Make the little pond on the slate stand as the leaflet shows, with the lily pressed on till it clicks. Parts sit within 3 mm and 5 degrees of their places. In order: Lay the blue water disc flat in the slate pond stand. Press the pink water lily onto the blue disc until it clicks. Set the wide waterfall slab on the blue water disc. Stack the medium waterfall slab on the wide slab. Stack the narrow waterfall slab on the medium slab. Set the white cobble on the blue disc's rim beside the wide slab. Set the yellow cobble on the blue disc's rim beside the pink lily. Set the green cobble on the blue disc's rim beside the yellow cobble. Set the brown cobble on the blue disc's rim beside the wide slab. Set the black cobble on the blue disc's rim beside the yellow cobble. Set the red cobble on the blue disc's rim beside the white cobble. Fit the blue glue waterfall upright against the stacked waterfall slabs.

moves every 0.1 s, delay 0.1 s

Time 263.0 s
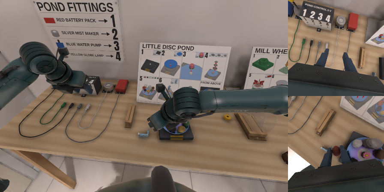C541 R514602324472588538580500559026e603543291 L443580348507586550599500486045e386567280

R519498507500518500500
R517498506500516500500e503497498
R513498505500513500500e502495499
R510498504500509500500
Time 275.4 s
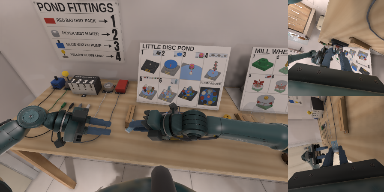C541 R492596316419551531554584501017e609567280 L472593312589543512483510598031e381581246

R512489505502502488500 L472492503500501499500
R516497508503502483500 L484495503
R518500509503502482500 L494498502
R519502508503503482500e496477509
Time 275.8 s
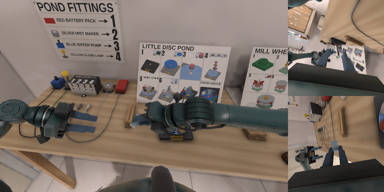C541 R497591319431564535569573502017e609557283 L461589314590543511483510598040e379578241

R519502508503503482500e493475510 L500500500
R519501509503502481500e492477510
R520501509503502481500
R520501509503503482500
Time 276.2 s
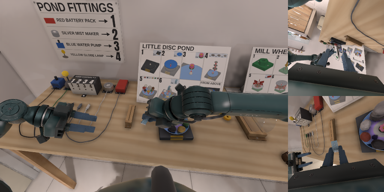C541 R506592322453578540586551503017e607547287 L461589314590543511483510598040e379578241

R522501509503503482500
R526500511503502481500
R533498515503502481500
R540498518503503482500e503481497
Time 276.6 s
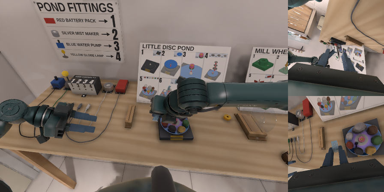C541 R517592327477586546597525501017e604540290 L461589314590543511483510598040e379578241

R545498520503503483500
R539502518503502486500
R524511510502501491500
R511513505501501496500
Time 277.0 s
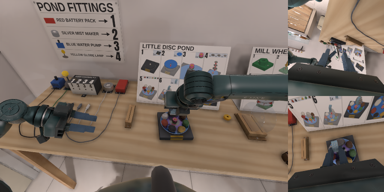C541 R534592335499587550600502499017e607534288 L461589314590543511483510598040e379578241

R504507502
hold
hold
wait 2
R500502500503500499500
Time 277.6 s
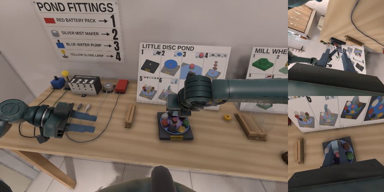C541 R536595335501587550600500498017e607535288 L461589314590543511483510598040e379578241

R500505500506500499500
R500506500506499500500
R500506500505499500500
R500507500
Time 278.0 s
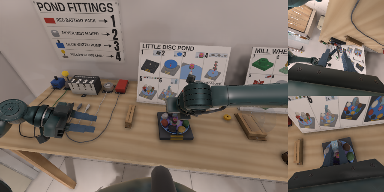C541 R536597336501583556600500499017e607537287 L461589314590543511483510598040e379578241

R500508500501500500500
R500509500
R500508500
R500504500
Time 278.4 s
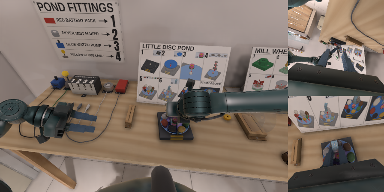C541 R536600335501582558600500499017e607539288 L461589314590543511483510598040e379578241

R500501500500500500510
hold
hold
hold
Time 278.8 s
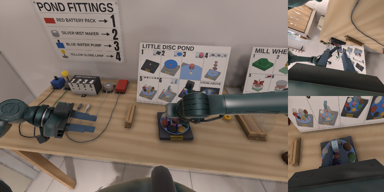C541 R536601335501582558600500499026e607540288 L461589314590543511483510598040e379578241

hold
hold
R500490494e501491499
R500479488
R503467487
